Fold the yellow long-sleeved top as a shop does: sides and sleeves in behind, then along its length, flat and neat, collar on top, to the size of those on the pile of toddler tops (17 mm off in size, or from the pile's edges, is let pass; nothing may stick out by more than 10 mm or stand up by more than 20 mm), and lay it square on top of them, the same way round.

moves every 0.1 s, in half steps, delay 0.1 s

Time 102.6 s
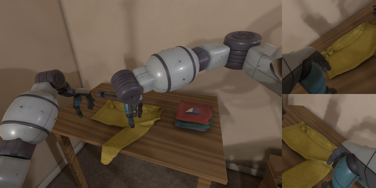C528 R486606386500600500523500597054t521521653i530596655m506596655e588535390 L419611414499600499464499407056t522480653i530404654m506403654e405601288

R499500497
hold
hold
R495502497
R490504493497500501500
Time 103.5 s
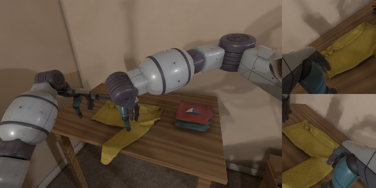C528 R480609382499600496524504597054t521521653i530596655m506596655e582538389 L419611414499600499464499407056t522480653i530404654m506403654e405601288

R458524477492504502500
R457526479493504501500
R456528481495504502500
R456530481494504503500e462522491
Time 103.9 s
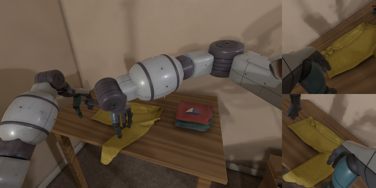C528 R470615377498600490527510596054t521521653i530596655m506596655e572543387 L419611414499600499464499407056t522480653i530404654m506403654e405601288

R458528482494504503500e463518489
R457530484494506503500
R456532485494506503500
R456536488494504503500
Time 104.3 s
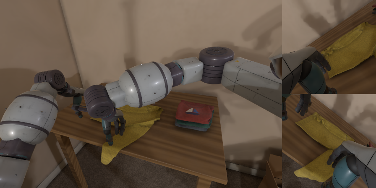C528 R460621373496599485531515594054t521521653i530596655m506596655e564549385 L419611414499600499464499407056t522480653i530404654m506403654e405601288

R470534493495502502500
R484530496e490536497
R496522500e497540501
R500516500e504536502
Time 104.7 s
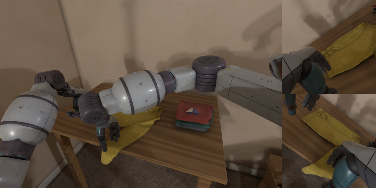C528 R456628372495598483532518593054t521521653i530596655m506596655e560556383 L419611414499600499464499407056t522480653i530404654m506403654e405601288

R500508500
hold
hold
hold
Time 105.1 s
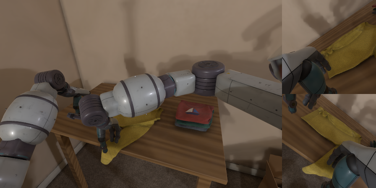C528 R456629372495598483531518593054t521521653i530596655m506596655e560559383 L419611414499600499464499407056t522480653i530404654m506403654e405601288

hold
R500502500
R500504500
R501504498
R501504498
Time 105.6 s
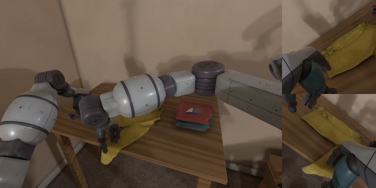C528 R456629372495598483531518593054t521521653i530596655m506596655e560559383 L419611414499600499464499407056t522480653i530404654m506403654e405601288

R500504500
R500504500
R500504500
R500504500
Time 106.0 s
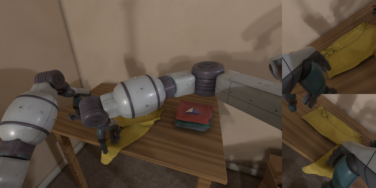C528 R456630372495598483531518593054t521521653i530596655m506596655e560560383 L419611414499600499464499407056t522480653i530404654m506403654e405601288

R498504499
R499504497
R501504498
R500504500
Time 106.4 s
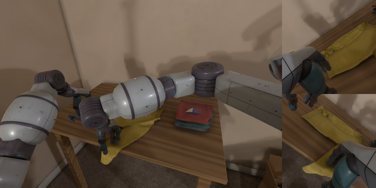C528 R456631371495598483531518593054t521521653i530596655m506596655e560560383 L419611414499600499464499407056t522480653i530404654m506403654e405601288

hold
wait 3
R500502500
R500504500
R501504498
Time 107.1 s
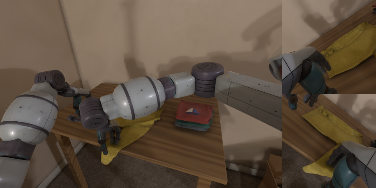C528 R456631371495598483531518593054t521521653i530596655m506596655e560561383 L419611414499600499464499407056t522480653i530404654m506403654e405601288

R501504498i500499500
hold
R503504504
R507504508
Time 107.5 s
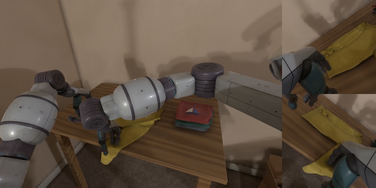C528 R456632371495599484531517593054t521521653i530595655m506595655e560561383 L419611414499600499464499407056t522480653i530404654m506403654e405601288

R511504513i500500499m499500499
R514506516
R516506517i500502500
R514504516i499504501
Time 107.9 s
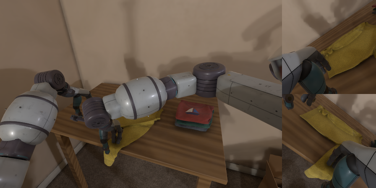C528 R458632374495599484531517593052t521521653i530592654m505594654e563561385 L419611414499600499464499407056t522480653i530404654m506403654e405601288

R514506516m500501501
R513506518i500505501m500501501
R515506519m500501501
R516508517i500506501m500502501
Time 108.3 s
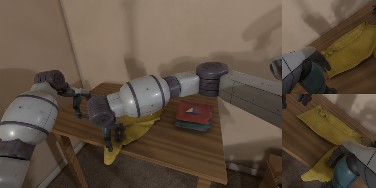C528 R461632377495599484531517593052t521521653i529592654m505594654e567561386 L419611414499600499464499407056t522480653i530404654m506403654e405601288

R514508516i500507501
R514508516
R515508519i500507501
R515508519m500502501
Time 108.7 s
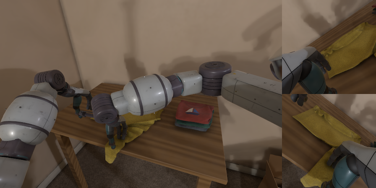C528 R464632380495599484531517594053t521521653i530593654m505594654e570561387 L419611414499600499464499407056t522480653i530404654m506403654e405601288

R516508517497502501500i500508501
R516508517i500508500m501502500
R516508517
R516508517498500499500m500502500
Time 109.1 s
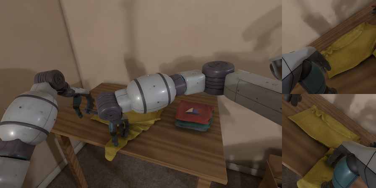C528 R467632384494599484532517593054t521521653i530595655m506595655e574561388 L419611414499600499464499407056t522480653i530404654m506403654e405601288

R511508513
R507508508
hold
Ri500504501
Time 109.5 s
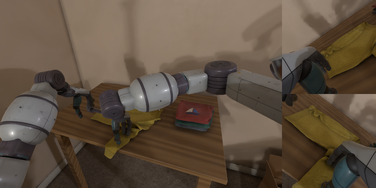C528 R469632386494599484532517593055t521521653i530596654m506596654e575561389 L419611414499600499464499407056t522480653i530404654m506403654e405601288

hold
hold
hold
hold
